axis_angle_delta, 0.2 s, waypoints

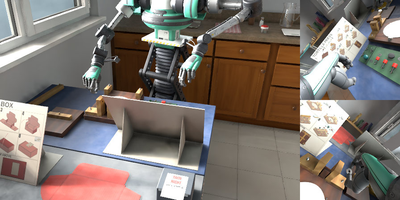R 621 -77 897, 22 6 -97, 93 28 23, 8, tips 18 31 107, 18 62 108, 6 45 65, -10 42 57, -22 41 52. L 398 330 968, 0 1 -100, -98 21 0, 35, tips 15 -22 124, 24 -71 125, 6 -72 126, -10 -40 66, -21 -39 60. Base. Camera 1605 827 1542, -77 -45 -46, -51 86 0

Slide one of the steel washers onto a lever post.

right position: 1.6 -2.0 -3.6; rotation: 0.15 -0.68 -0.72 2.2; gripper: 0.0; thumb: 0.0 0.3 -0.1; index: 0.1 -0.5 -0.3; middle: 0.0 0.0 0.0; ring: 0.0 0.0 0.0; little: 0.1 0.0 0.0
left position: 0.0 0.0 0.0; thumb: 0.0 0.0 0.0; ring: 0.0 0.0 0.0; little: 0.0 0.0 0.0
base: 0.0 0.0 0.0
